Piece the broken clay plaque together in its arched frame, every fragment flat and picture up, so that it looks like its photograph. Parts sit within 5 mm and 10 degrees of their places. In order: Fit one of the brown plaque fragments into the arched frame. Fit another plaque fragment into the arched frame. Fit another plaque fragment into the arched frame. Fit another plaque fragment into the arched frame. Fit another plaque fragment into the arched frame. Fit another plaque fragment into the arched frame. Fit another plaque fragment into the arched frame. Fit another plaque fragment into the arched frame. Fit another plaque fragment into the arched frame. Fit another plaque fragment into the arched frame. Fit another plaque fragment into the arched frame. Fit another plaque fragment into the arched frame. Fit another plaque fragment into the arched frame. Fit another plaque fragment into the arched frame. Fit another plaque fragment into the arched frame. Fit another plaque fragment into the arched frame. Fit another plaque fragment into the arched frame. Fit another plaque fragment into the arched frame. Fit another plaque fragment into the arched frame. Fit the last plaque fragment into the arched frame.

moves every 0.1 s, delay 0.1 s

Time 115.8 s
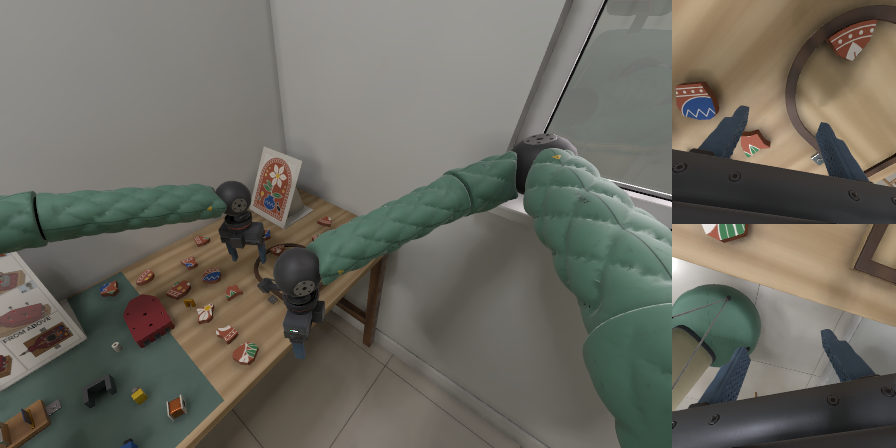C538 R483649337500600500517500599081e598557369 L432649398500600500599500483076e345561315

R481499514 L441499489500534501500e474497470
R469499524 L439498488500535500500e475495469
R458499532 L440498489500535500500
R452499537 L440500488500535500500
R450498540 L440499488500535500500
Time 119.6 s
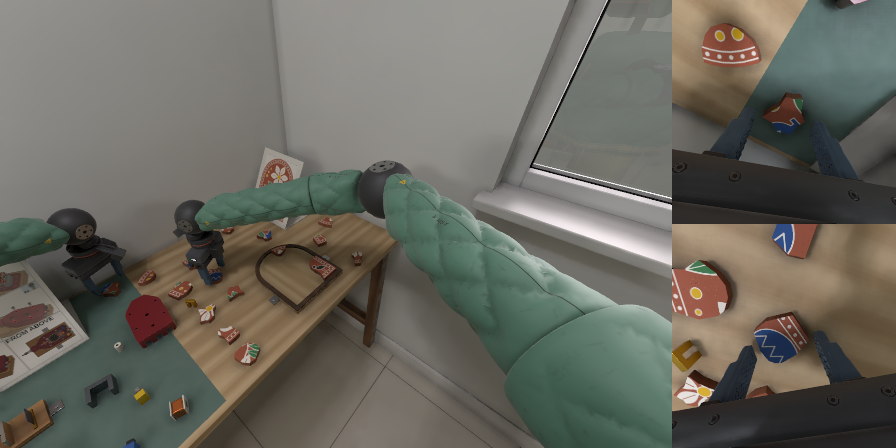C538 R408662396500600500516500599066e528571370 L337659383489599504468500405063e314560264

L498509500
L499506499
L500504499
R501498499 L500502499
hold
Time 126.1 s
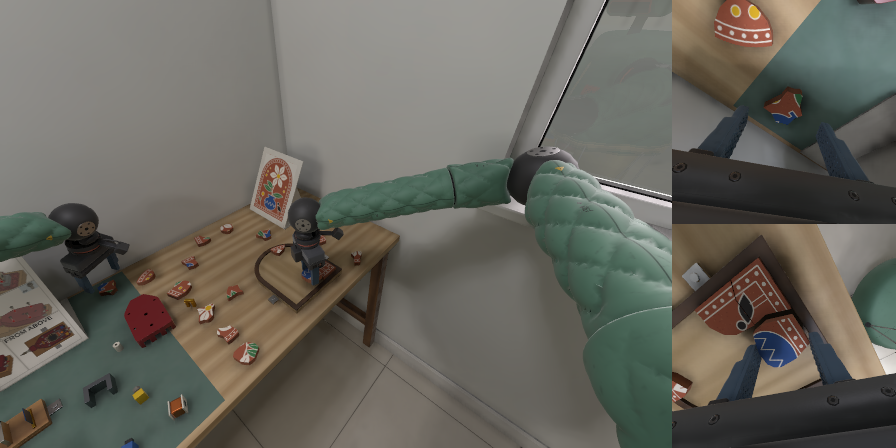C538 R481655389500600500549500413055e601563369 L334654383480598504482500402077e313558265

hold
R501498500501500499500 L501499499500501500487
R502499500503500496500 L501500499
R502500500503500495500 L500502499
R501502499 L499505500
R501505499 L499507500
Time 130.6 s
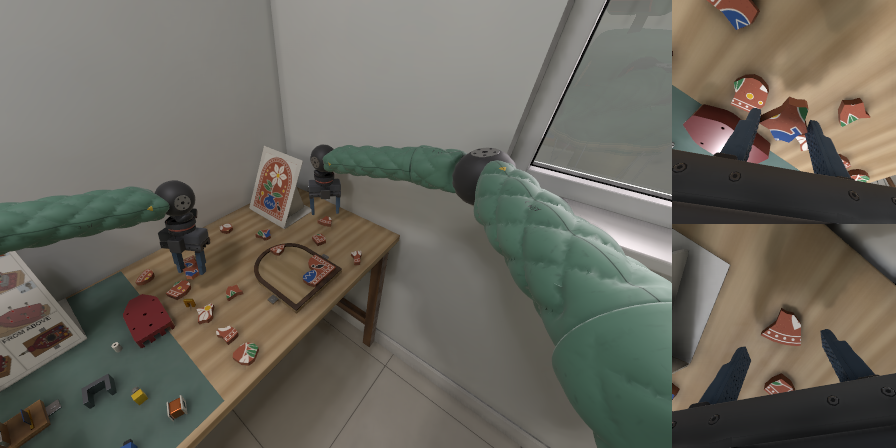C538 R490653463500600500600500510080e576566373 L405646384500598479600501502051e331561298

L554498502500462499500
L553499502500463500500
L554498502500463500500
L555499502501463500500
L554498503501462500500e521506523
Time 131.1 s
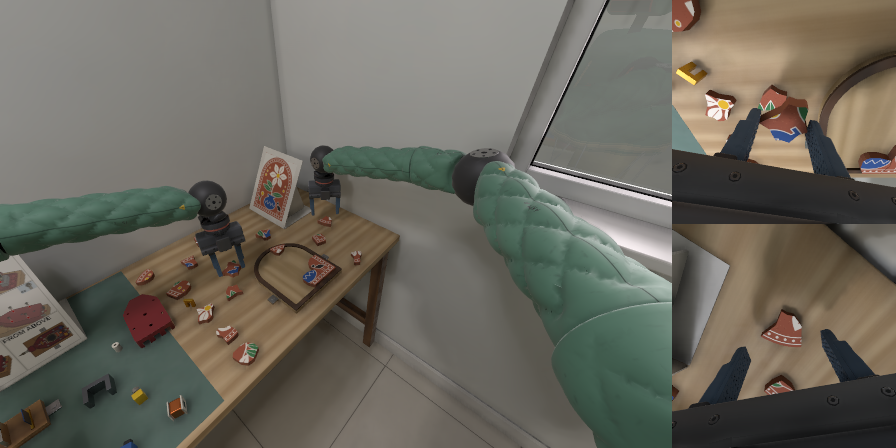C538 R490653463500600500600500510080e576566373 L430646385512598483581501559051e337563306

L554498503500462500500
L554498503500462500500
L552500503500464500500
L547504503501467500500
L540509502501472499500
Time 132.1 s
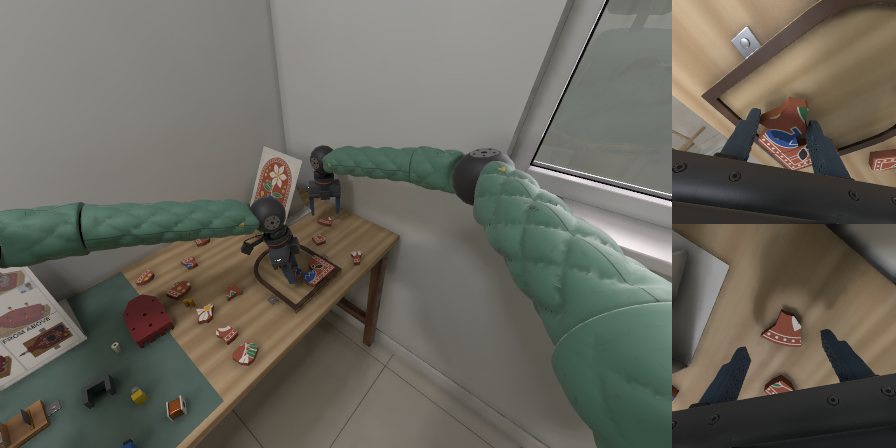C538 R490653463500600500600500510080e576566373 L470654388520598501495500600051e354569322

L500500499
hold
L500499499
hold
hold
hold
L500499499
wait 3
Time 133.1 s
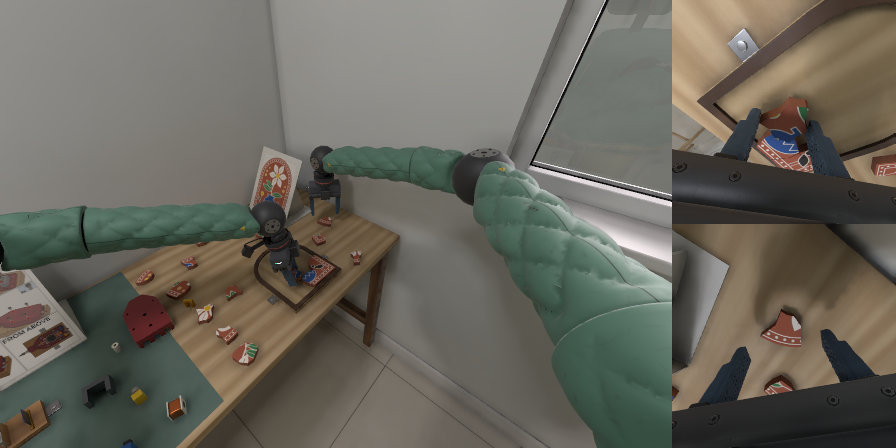C538 R490653463500600500600500510080e576566373 L469656388520598501496500600051e354570322

R500504498500500500486 L500499500
R499510498 L501500500
R499514499500499500500 L501501500
R499513499 L501503499
R499512498 L500506499
R500509498 L501508499
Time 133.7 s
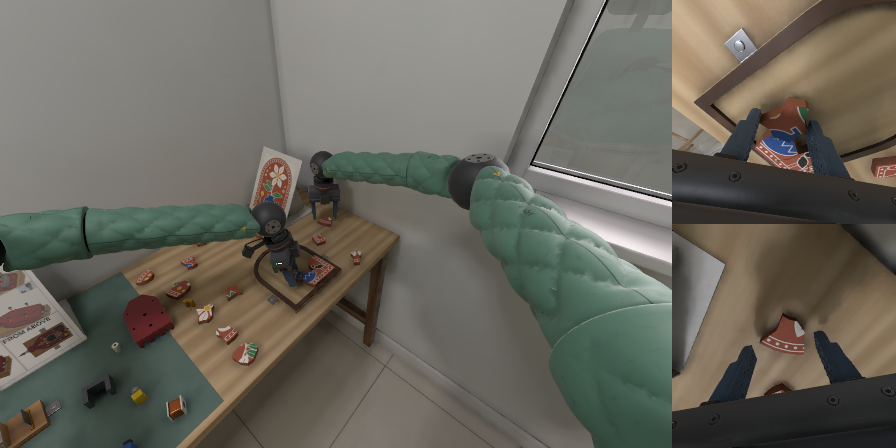C538 R489658463500600500599500510066e574569373 L469657388520598501496500600051e355571322

R500506499 L501506499
R501503499 L502503499
hold
R501499499
R500498499500500501460 L500499499500499500510
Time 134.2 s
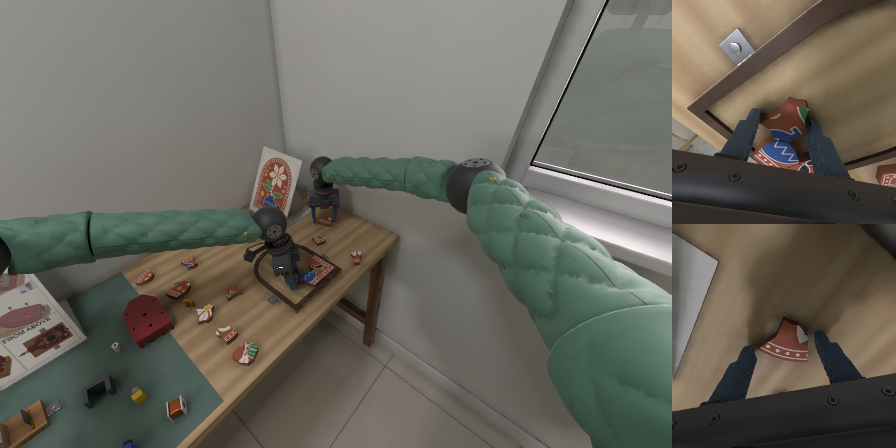C538 R489662463500600500599500510066e573571373 L470660388520598501496500600051e355572323

R500498499500500501460 L500499499500499500505
R501498499500500500460 L501499499500500500500
hold
R501498499500500500490
R501498499500500500490
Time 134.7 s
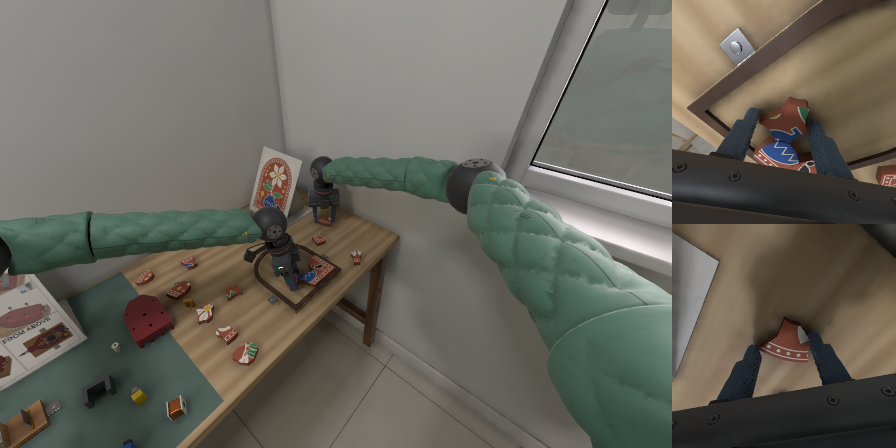C538 R489662463500600500599500510054e573571373 L470660388521598501495500600056e355573323

R501498499500500500490
hold
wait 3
R500490499 L500490499500500502500
R501481499 L498482499500500504500
R502469498500499500500 L495474499500501506500
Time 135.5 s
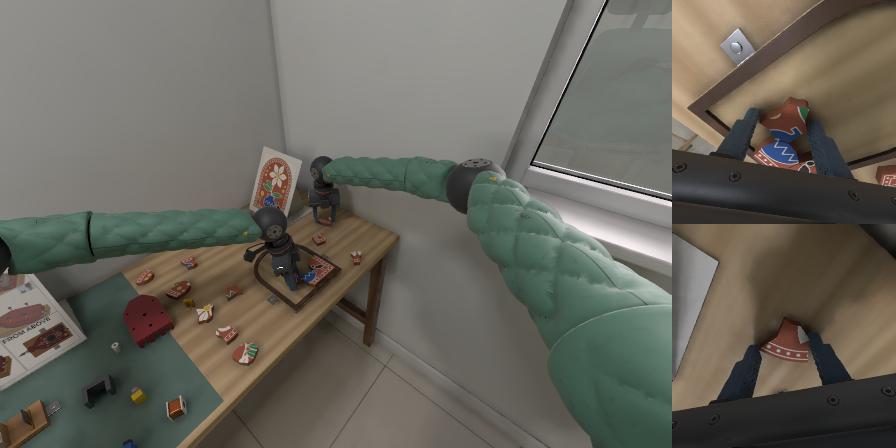C538 R489661463500600500599500510054e574571373 L470659388520598501495500600056e355572323

R503465495500496500500 L489474498500502508526
R506469489500489500500 L475480497500504510500e497480500
R511478483500481500500 L459490496500505510500e490485493
R515488476500473500500 L444495496500507508500e478489482
R517495471500467500500 L437498495500509506500e472493475
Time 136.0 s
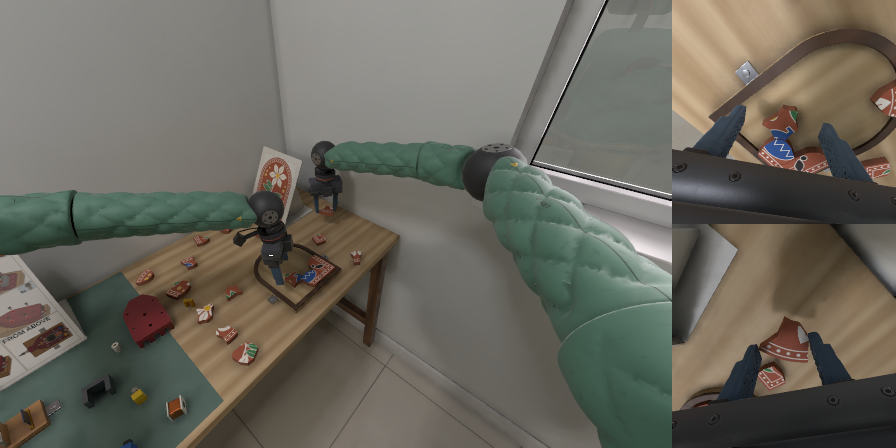C538 R491647459500600500597500526054e581563372 L459649387506600501500499600082e352561322

R517499469499464500500 L433499494500510504500e468497469
R516498469499463500500 L434498494500510502500e469500467
R514499471499464500500 L436499494500510500500e471499467
R512499472500463500500e515502496 L434499495500510500500
R509500473500463500500 L435499495500509501500
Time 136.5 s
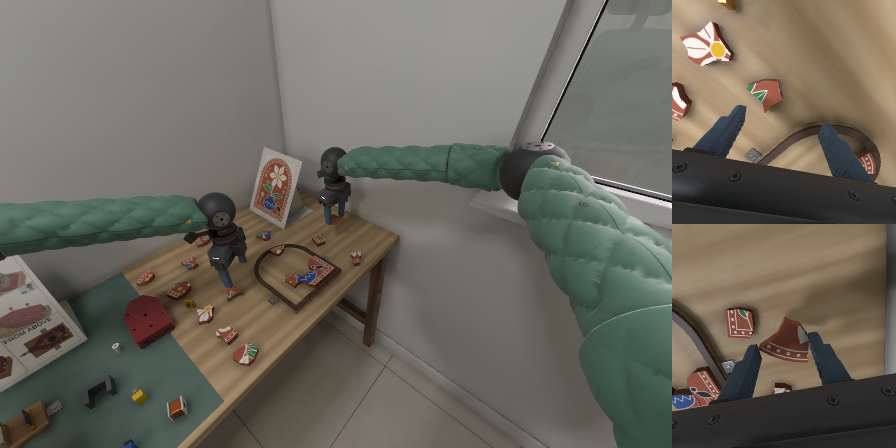C538 R500646445500600500563500578054e599561369 L426649385500600500517500598082e335557304

R505496476500463500500 L438496495500509501500
R502500476499463500500 L439500494499509500500
R498499479499464500500 L445500495500508500500
R495499481500464500500 L459503497500506501500
R491499482500463500500e493502502 L474506498500504501500
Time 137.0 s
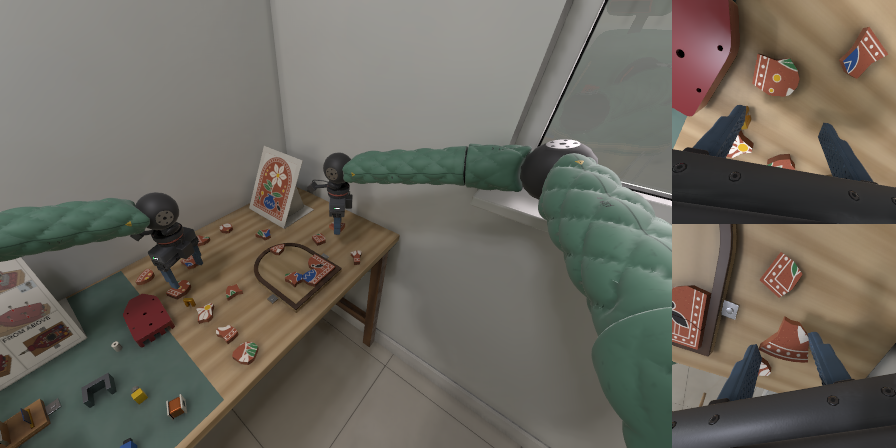C538 R502646433500600500501500600054e606559367 L393649383501600500533500594082e322557284

R487499485500463500500e486501505 L490507499
R483499486500463500500 L497506499
R480499488500463500500
R476496490500464500500
R473498490500464500500
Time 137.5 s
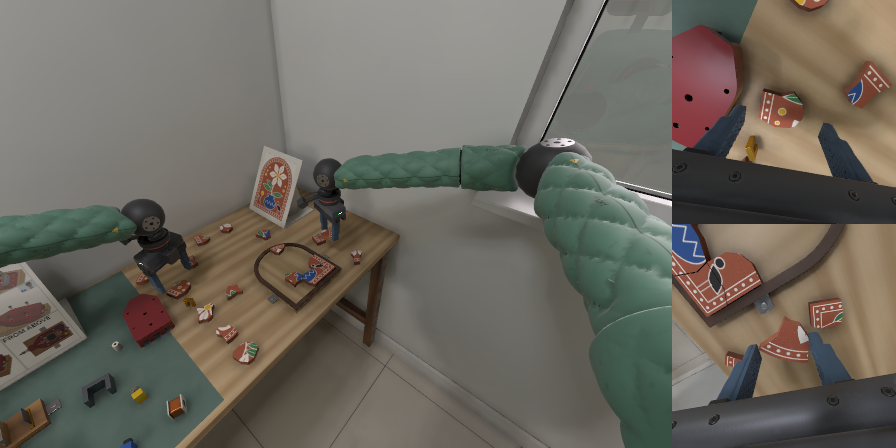C538 R494646425500600500438500579054e603559368 L386653383500600500537500593082e320558281

R471499492500463500500
R468498493500463500500
R467499494500464500500e463504509
R468502495500466500500
R472506496500471501500
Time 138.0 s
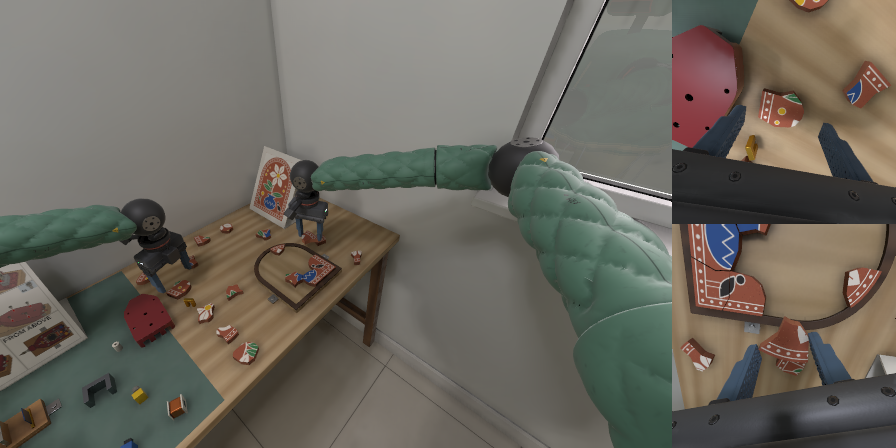C538 R478646422500600500403500524054e591560371 L386653383500600500537500593082e320558281

R482512497500481501500
R490515498500489500500 L502498499
R497513499500495500500
R499509499
R501504499
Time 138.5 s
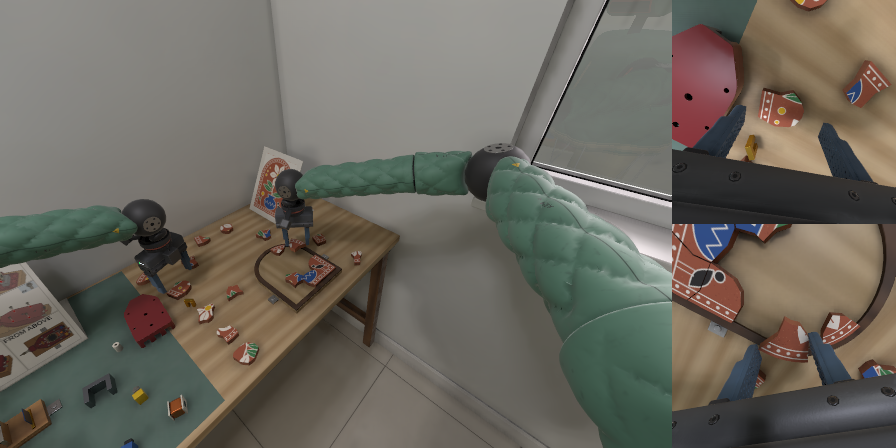C538 R469653421500600500400500491054e582564373 L387653383500600500537500593082e321558281

hold
hold
R501498499500499500500
hold
hold
L502498499
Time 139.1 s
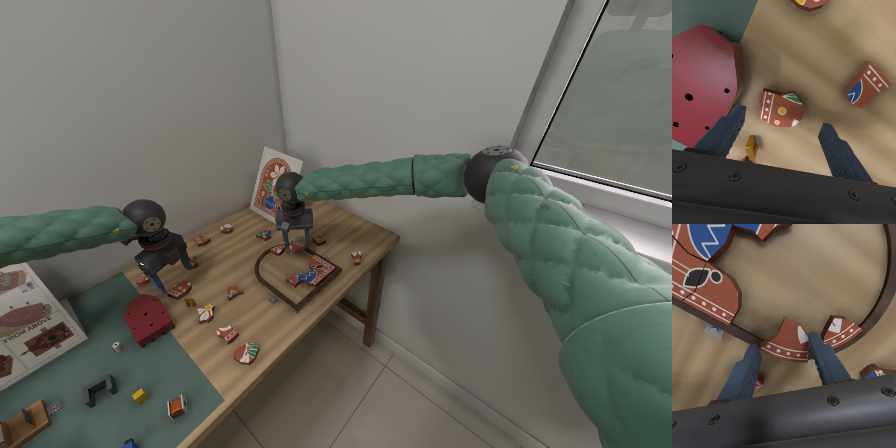C538 R469654421500600500400500491054e582565373 L387653383500600500537500593082e320558281

hold
hold
hold
R501500499 L502504499500500500487
R501501499 L502510498
R501503499 L502514497
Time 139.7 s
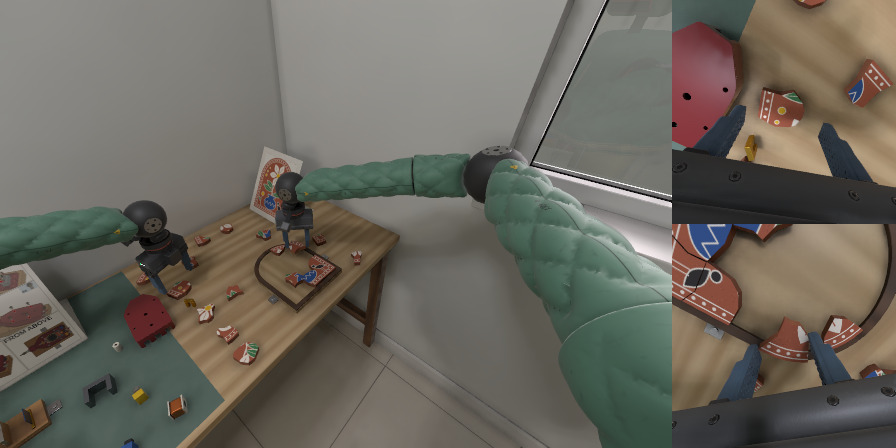C538 R469655421500600500400500491054e582565373 L387655382500600500537500593082e321558282

R501504499501501500500 L502514497500499500500
R501506499 L502513497
R501507499 L502510498
R502506500 L501507499
R502503501 L501504499
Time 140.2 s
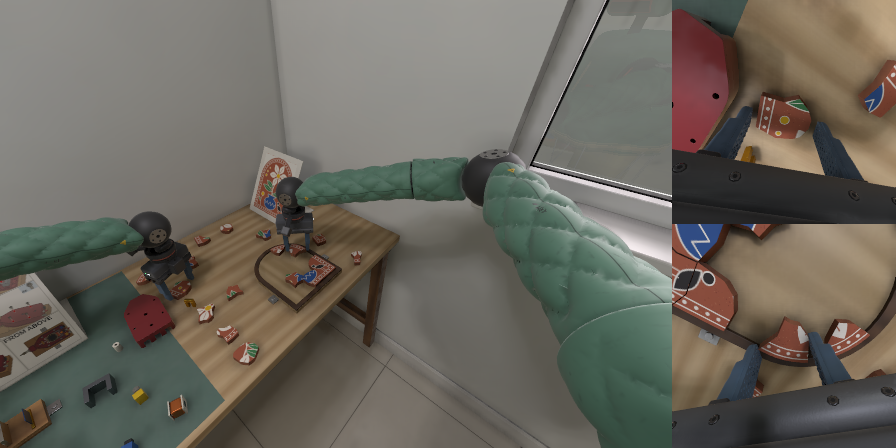C538 R469658420500600500400500491054e581566373 L387662382500600500536500593069e321562282

hold
hold
R501499499500500500510 L501498499500500500460
R501499499500500500506 L501498499500500500460
L501498499500500500460
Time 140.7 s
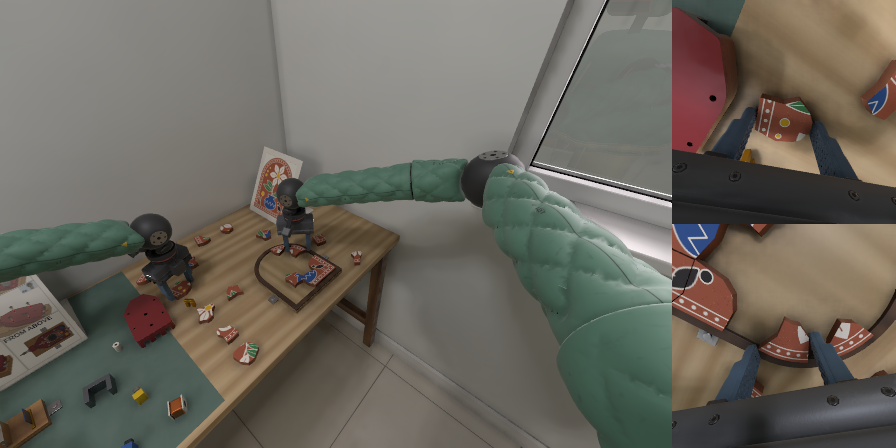C538 R469659421500600500400500491064e581567373 L387663382500600500536500593058e321562283

L501498499500500500490
L501498499501500500490
L501498499501500501490e505500509
hold
R501498500 L501499500500500500500
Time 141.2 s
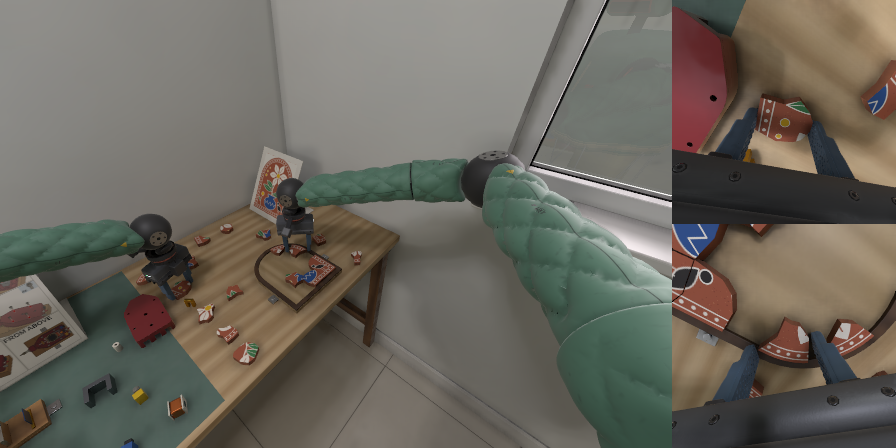C538 R469659421500600500400500491060e581567373 L387663382500600500536500593057e321562283

hold
hold
hold
R501491499
R501482498 L501497499
R500475495500501501500 L501490499
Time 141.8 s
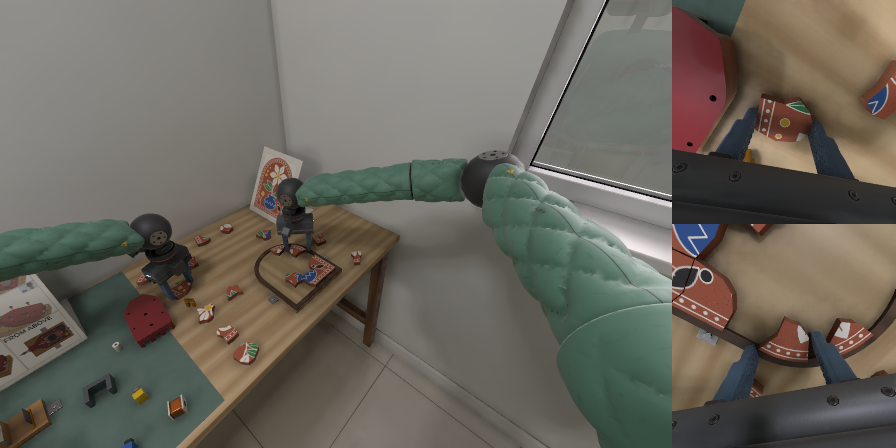C538 R469658421500600500400500491060e581567373 L387663382500600500536500593057e321562283

R498475487500503501515 L501481499
R494482471500507500500 L502470500500501500500
R490491455500511500500e495498501 L504464500500503500500
R487497442500515500500e494500501 L509468502500510500500
R486498436500517500500e493502501 L516476505500517500500
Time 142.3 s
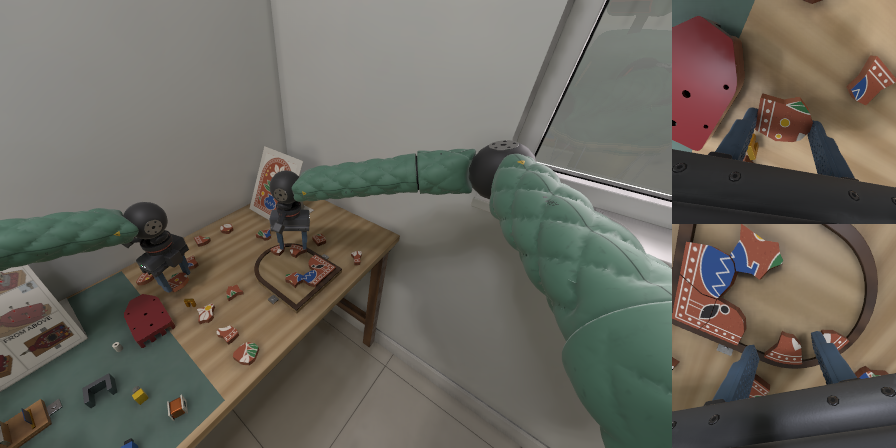C538 R466649410500600500400500501060e584562373 L388653382500600500538499593057e320558281

R484500431499519500500e488504502 L524487507499526501500
R484499432499519500500e486506502 L528495509500531501500e516500528
R484500429499519500500e483509502 L531498511500534500500e517502530
R484498430500518500500 L532497511500535500500e518500529
R484499431500518500500 L531499509500535500500e519502529
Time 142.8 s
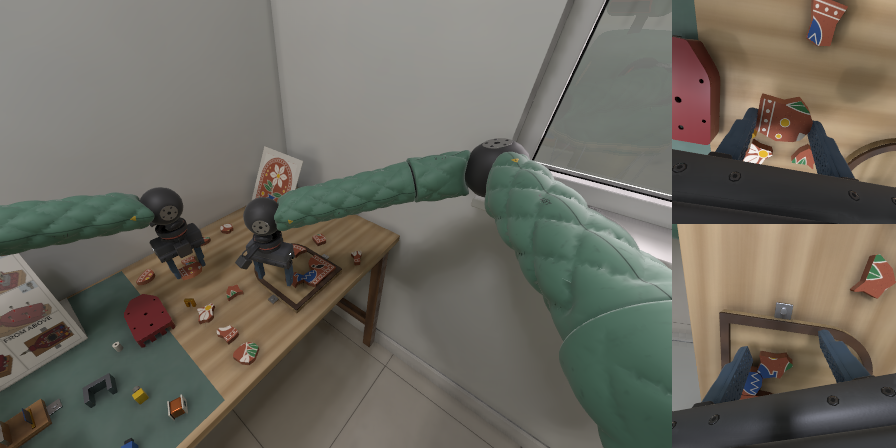C538 R458649375500600500406500534075e580561373 L400647386500600500575500566057e325555290

R484498430499518500500 L532498510501535500500
R486499435499517500500 L531498510501534500500
R487500441500516500500 L532498510500535500500
R490504456500512501500 L532498510500535500500
R494507471499508501500 L532498510500535500500
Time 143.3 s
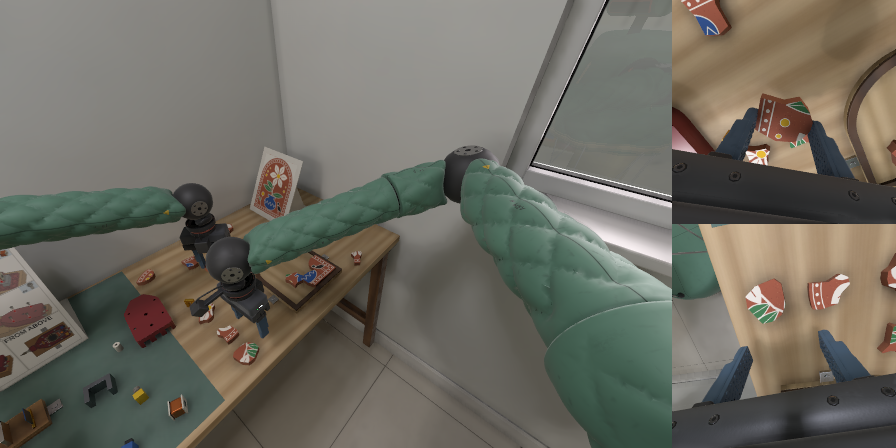C538 R450649342500600501421500561075e567566375 L415647392500600500600500508057e333555302

R498507486 L531498510500534500500e522501526
R500506495500501500500 L531498510500534500500
L531498510500535500500
L531498509501535500500
L532498509501535500500
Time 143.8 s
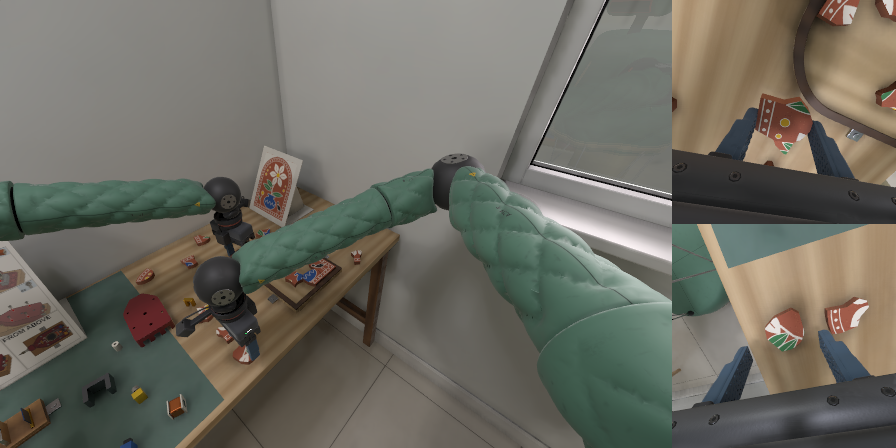C538 R448652334500600500425500567075e563569374 L431646397500600500585500448057e343554314

L531498510500535500500e526503524
R501499499 L532498511500535500500
L532498510500535500500
L531499509500535500500
L531498510500535500500
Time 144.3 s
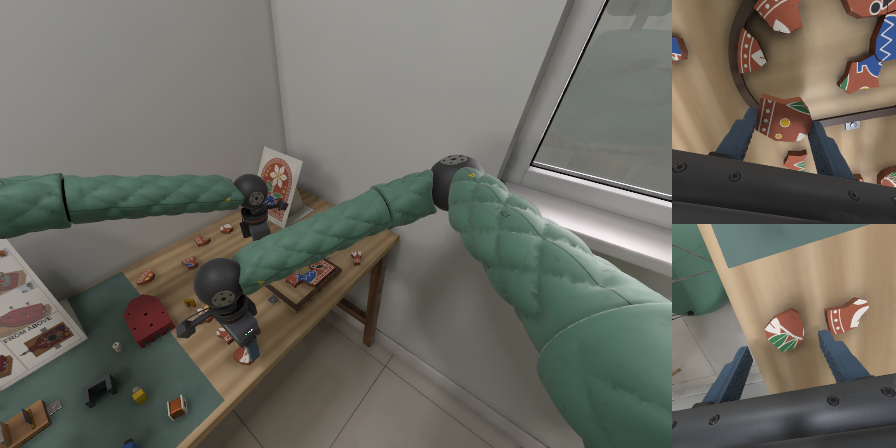C538 R447653334500600500425500567075e563570374 L447647403500600500537500407057e355555324

L531498510501535500500
L532498510501535500500e529505520
L532498509500535500500e529504519
L531499510500534500500e529506518
L528503509500532500500e529510517
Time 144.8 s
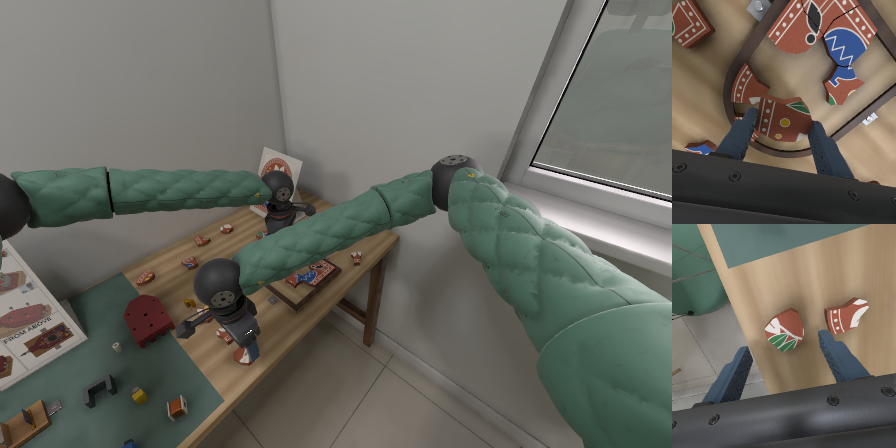C538 R447653334500600500425500567075e563570374 L463647409500600500474500403057e368556333

L524507508500527500500
L517512504501518500500
L510516502501511500500
L504513501
L502510499
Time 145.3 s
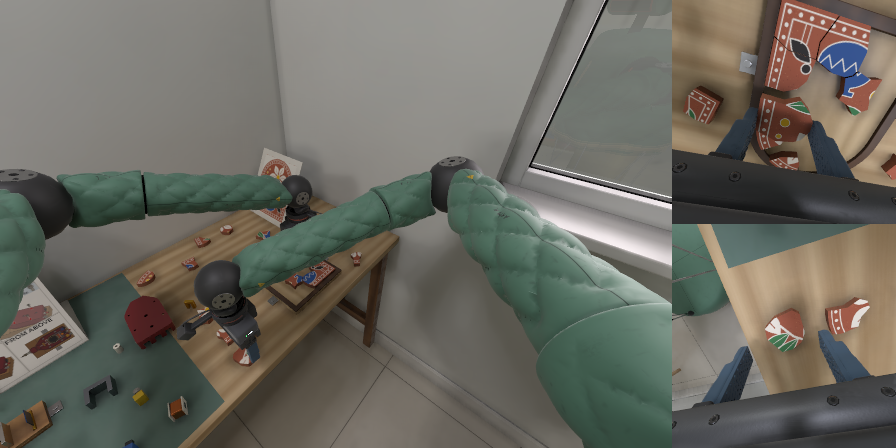C538 R447654334500600500425500567075e562571374 L473653412500600500437500422057e377561338

L501504499500500500500
hold
hold
hold
R500505499500500500487 L500500499
R500511499 L500501499
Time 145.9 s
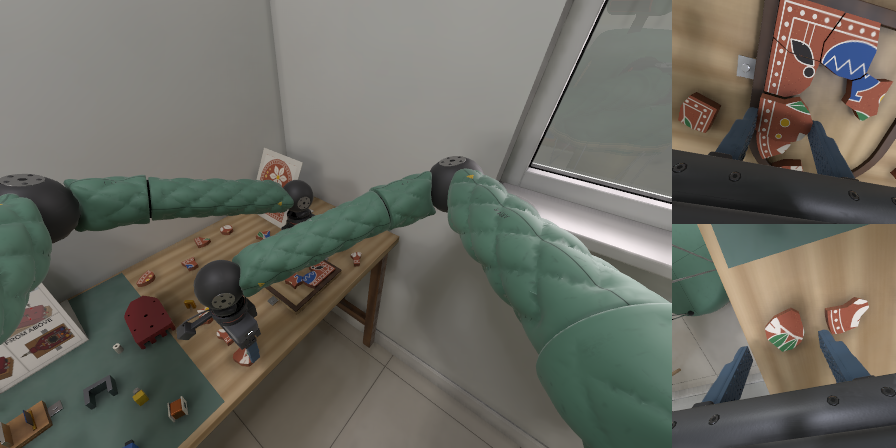C538 R447654334500600500425500566075e562570374 L474656412500600500436500423057e378563339

R499515499500499500500 L500502499
R499514499 L501503499
R500513499 L501506498
R501511499 L501508498
R501507499 L501507499
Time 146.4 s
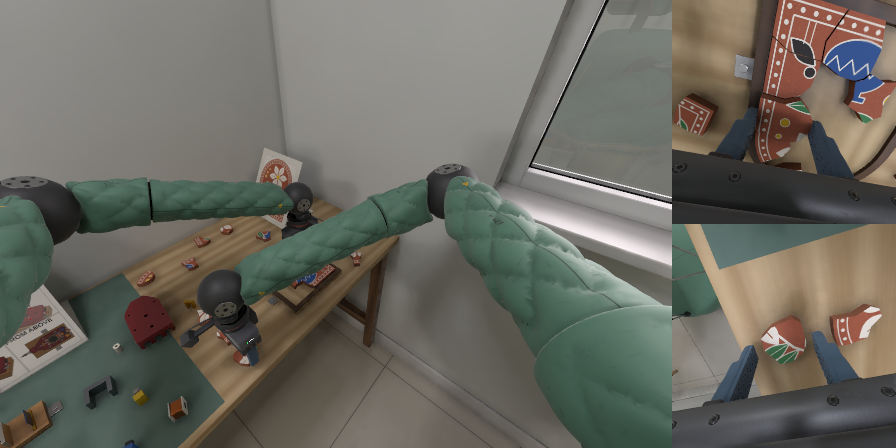C538 R447661334500600500425500566062e561575373 L474659412500600500436500423057e378564339

R500504499 L501503500
hold
hold
R501498499500500500460 L500499499500500500510
R501499499500500500460 L500499499500500500506
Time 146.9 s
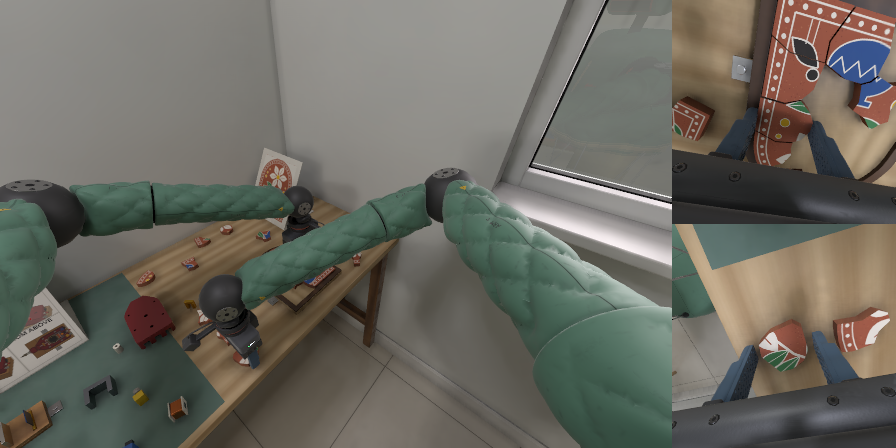C538 R446664334500600500425500566062e561577373 L474661412500600500436500423057e378565339

R501499499500500500460
hold
R501498499500500500490
R501498499500500500490
R501499499500500500490
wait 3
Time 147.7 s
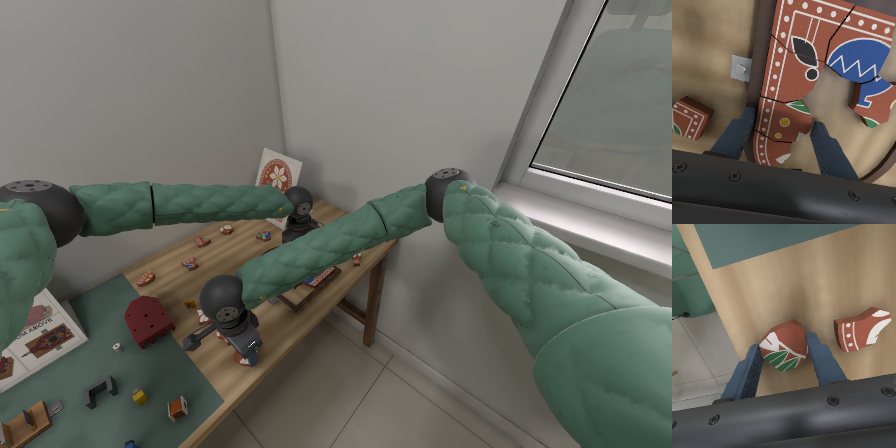C538 R447664334500600500425500566049e561577373 L473661412500600500436500423063e378565339

hold
R500490499 L501491499
R501481500 L501482499
R501470500 L497475500500501500500
R501465502500503500500 L491474501500501500508
R502467508500510500500 L477480506500502500500
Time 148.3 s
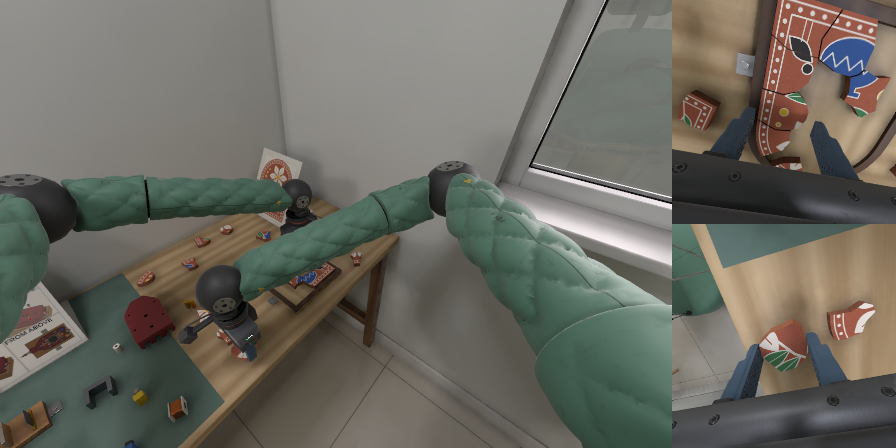C538 R447656334500600500425500566049e562573373 L472654412500600500436500423063e377563338

R505476516500517500500 L462490510500503500500
R507486524500525500500 L449497513500505500500
R509495529500530500500e518502499 L443499514500505500500e479502486
R510499532500533500500e518505498 L440499514500505501500
R510499533501535500500e518506498 L439498515500505501500
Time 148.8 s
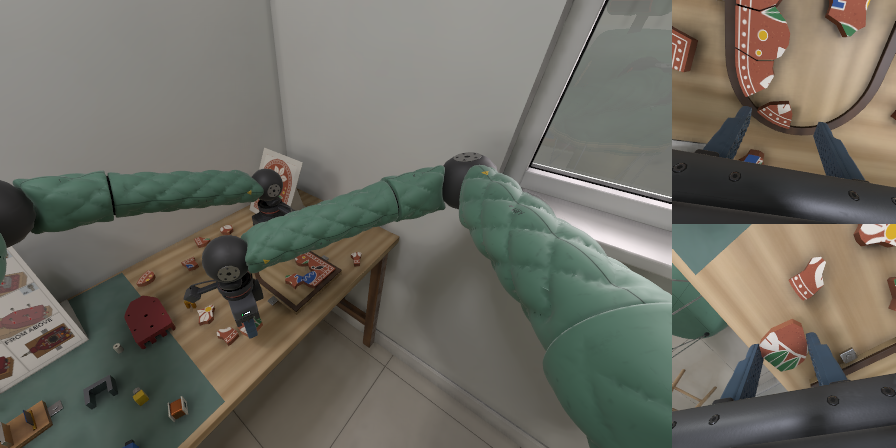C538 R450648345500600500456500590049e568569374 L450651419501600500431500428071e366560332

R510499532501535500500e516506498 L439498515500506500500
R510498532501534500500 L439498515500506500500
R510498533500534500500 L440498515500505501500
R510498533500535500500 L440498515500505501500
R510499532501534500500 L442498514501505500500
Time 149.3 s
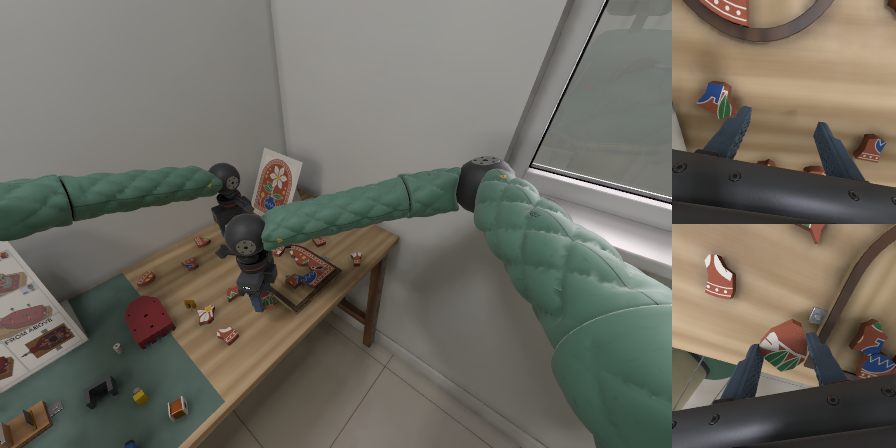C538 R455648363500600499518500598049e577570373 L418651427500600500424500435071e354560323

R509499531501533500500 L441498514501505500500
R509498532501534501500 L442499514500505501500
R510498532500534501500 L449499513500505501500e503507502
R511499532500534500500e504505499 L464502509e507506505
R510498533500534500500e501504499 L476504506501502500500e507509507
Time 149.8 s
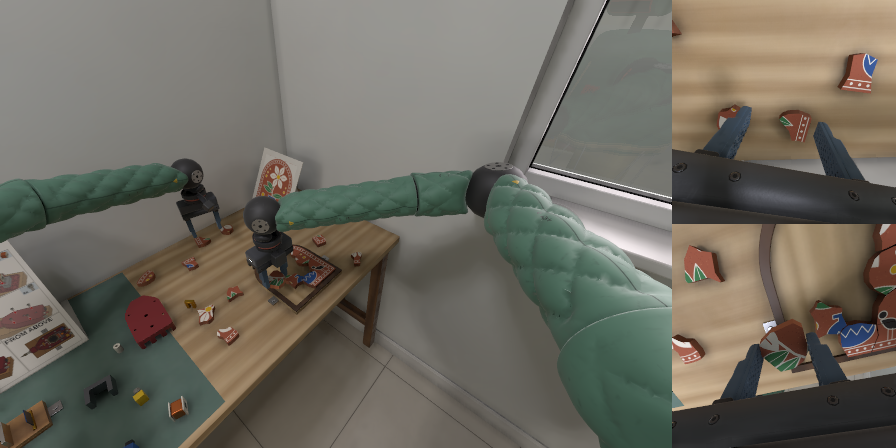C538 R459648380500600500572501569049e584573371 L389651434500600500418500442071e349561318

R509497532501534500500e500504499 L490506502e508512507
R510500531501533500500 L496505499
R509503529500531500500 L501502499500500501500
R508508525500527500500 L501500499
R505513517501518500500
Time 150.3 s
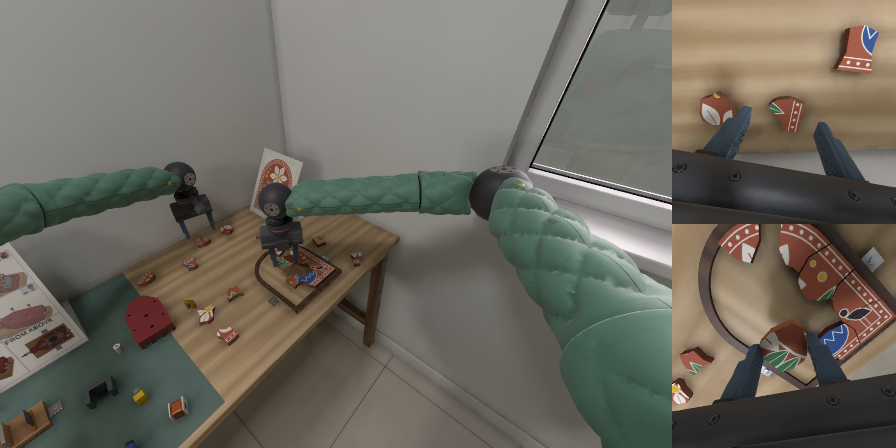C538 R464649396500600499598500517049e586574371 L384654435500600500418500443071e348563317

R503517509501510500500
R502514503
R501509500
R501504499500500500500
hold
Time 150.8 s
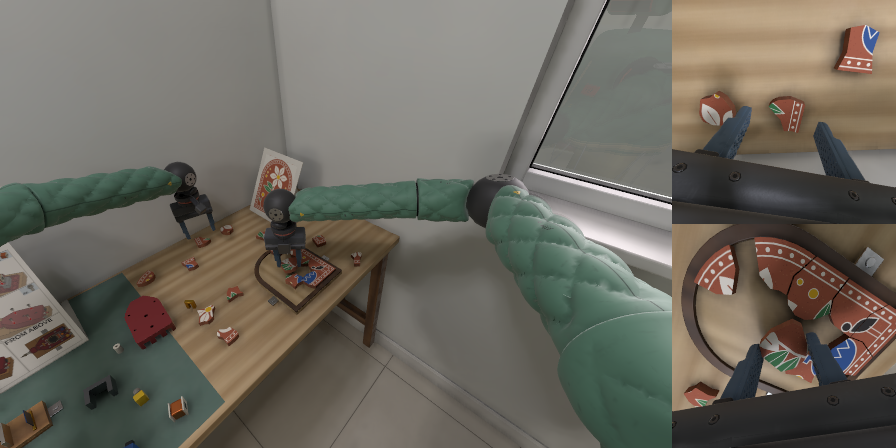C538 R464656400500600500600500504049e586579370 L384654435500600500418500443071e348563317

R501499499
hold
L501499499500500500487
R501499500 L501504498
R501500500 L501509498
R501502500 L500512497
R501504499 L500512497500499500500
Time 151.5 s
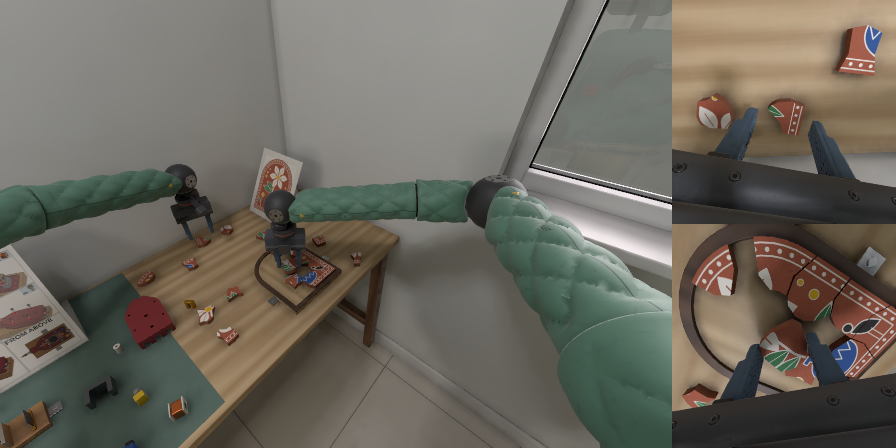C538 R464657400500600500600500504049e586579370 L384657435500600500418500443058e348564318

R501507499 L500511498
R501508499 L501509499
R502506499 L501506499
R503502498 L501503499
hold
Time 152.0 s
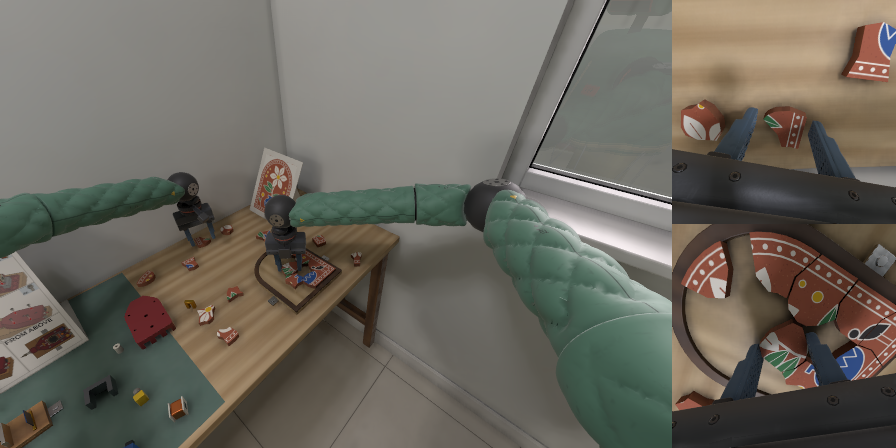C538 R465661400500600500600500504049e585581369 L384663435500600500418500443058e349567318

R502499499
L501498499
R501499499500500500510 L501499499500500500460
R501499499500501500506 L501499499500500500460
L501498499500500500460
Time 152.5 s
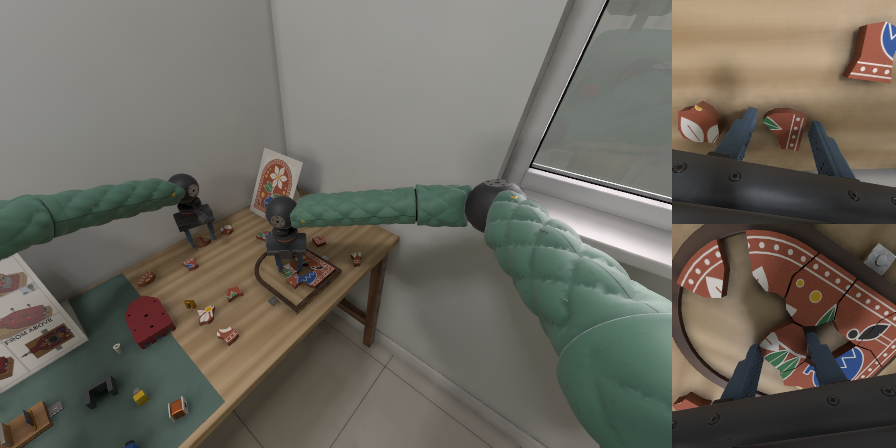C538 R465661400500600500600500504049e586581369 L384664435500600500418500443057e349568318

L501497499500500500460
L501497499500500501490
L501497499500500501490
L501498499500500500490
hold
